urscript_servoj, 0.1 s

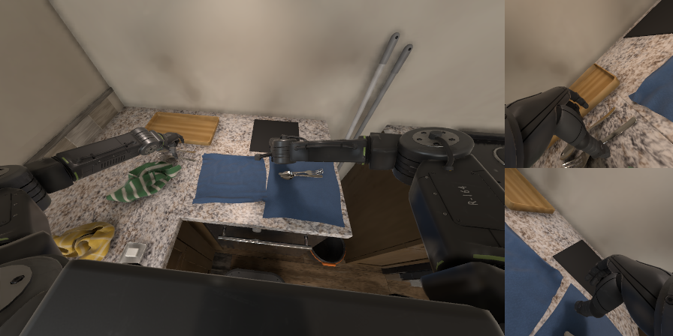R joints 82 23 -110 95 29 -60 94, 577 -29 1014, 15 2 -99, 98 9 15, 37, tips 12 15 104, 17 64 105, 3 64 105, -10 65 102, -23 66 92. L joints 60 64 -84 85 49 -29 41, 592 378 987, 12 -1 -99, -99 5 -12, 48, tips 13 3 105, 13 -80 104, 5 -37 62, -9 -33 55, -18 -33 50. Torso joints 882. Base. Head 6 54. Camera 127 9 1542, 58 6 -81, 10 -100 0
servoj([1.4352, 0.4036, -1.9276, 1.6644, 0.5143, -1.0541, 1.6329]) # right
rq_move(139) # right
set_thumb([0.012, 0.015, 0.104]) # right
set_index([0.017, 0.064, 0.105]) # right
set_middle([0.003, 0.064, 0.105]) # right
set_ring([-0.010, 0.065, 0.102]) # right
set_little([-0.023, 0.066, 0.092]) # right
servoj([1.0548, 1.1118, -1.4651, 1.4827, 0.8575, -0.5108, 0.7084]) # left
rq_move(102) # left
set_thumb([0.013, 0.003, 0.105]) # left
set_index([0.013, -0.080, 0.104]) # left
set_middle([0.005, -0.037, 0.062]) # left
set_ring([-0.009, -0.033, 0.055]) # left
set_little([-0.018, -0.033, 0.050]) # left
set_torso([0.882])
set_base([0.000, 0.000, 0.0000])
set_head([0.0998, 0.9484])

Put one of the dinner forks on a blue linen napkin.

rq_move(137) # right
set_thumb([0.012, 0.015, 0.105]) # right
set_index([0.017, 0.065, 0.105]) # right
set_little([-0.023, 0.067, 0.092]) # right
servoj([1.0521, 1.1137, -1.4712, 1.4607, 0.8804, -0.4890, 0.6819]) # left
rq_move(134) # left
set_thumb([0.013, -0.006, 0.095]) # left
set_index([0.013, -0.075, 0.098]) # left
set_middle([0.005, -0.037, 0.063]) # left
set_ring([-0.009, -0.034, 0.056]) # left
set_little([-0.017, -0.033, 0.050]) # left
set_base([0.000, 0.000, 0.0001])
